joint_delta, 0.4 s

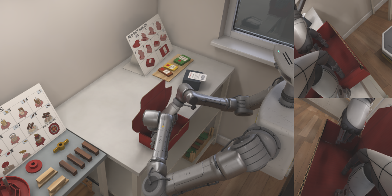R joints 28 22 -33 106 48 -77 -16, 583 -57 19, 0 1 -100, 39 92 1, 25, tips 14 23 134, 16 79 135, 7 47 80, -11 44 71. L joints 40 35 -48 110 59 -84 -27, 562 102 36, 10 28 -96, -1 96 28, 15, tips 15 -29 134, 16 -75 135, 7 -47 79, -11 -44 71. Torso joints 764. Base. Camera -31 1006 1257, 45 -62 -64, -81 -59 1

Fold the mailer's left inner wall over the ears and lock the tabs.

R493497498489497512493485t501509499i500501500m500500500r500500500 L497504508499510506492485t500490498i501511498m500500497r500500497 T499 B500500500
